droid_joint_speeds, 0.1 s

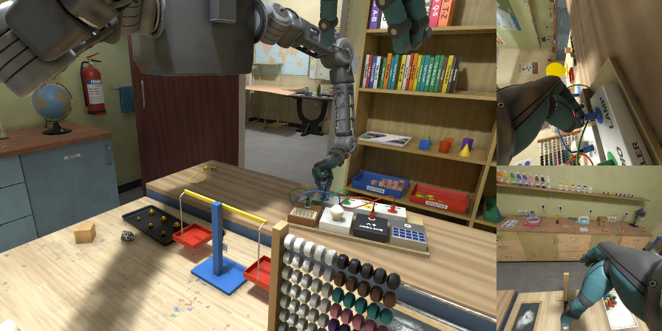R joints 59 46 -36 105 -123 82 -120, 616 -205 565, 10 44 -89, 98 -19 1, 96, tips 15 -12 123, 21 106 124, 4 106 125, -13 107 122. L joints 42 76 -119 83 3 56 -49, 215 383 84, 58 -54 -62, 68 74 -1, 0, tips 10 -39 124, 16 -54 126, 6 -44 65, -10 -42 57. Torso joints 570. Base. Camera 801 -549 539, -69 64 -33, 68 74 2

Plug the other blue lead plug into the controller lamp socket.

[0.00, 0.00, 0.00, 0.00, 0.00, 0.00, 0.00, 0.00, 0.000, 0.000, 0.000, 0.000, 0.000, 0.000, 0.000, 0.000, 0.000, 0.000, 0.000, 0.000, -0.03, -0.03, 0.00, -0.05, 0.03, 0.02, -0.03, 1.00, 0.000, 0.000, 0.000, 0.000, 0.000, 0.000, 0.000, -0.011, -0.014, 0.000, -0.010, -0.005, -0.001, 0.000, 0.000, 0.00]
